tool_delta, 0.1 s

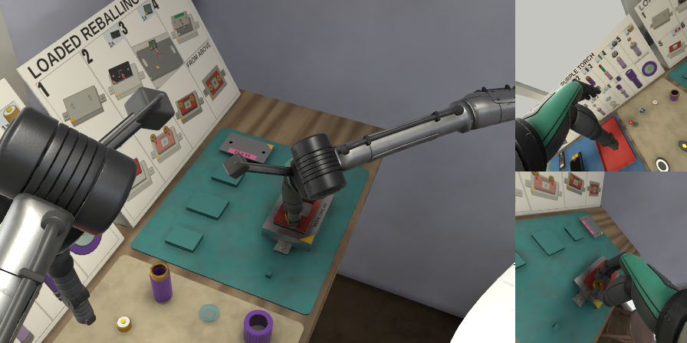R 76 637 590, -1 100 -1, 7 1 100, 17, tips 15 31 124, 24 62 125, 6 63 125, -10 42 56, -22 42 51. L -186 407 286, 0 100 0, 88 0 -48, 96, tips 15 12 123, 21 -106 124, 4 -106 125, -13 -107 122, -28 -104 102. Base. Camera 1508, 2 68 73, 100 -3 0

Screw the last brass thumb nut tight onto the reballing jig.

R500502500499499556485t502514496i498493498m500496498r500500500l501500500 L500500499500500500500 B500500500
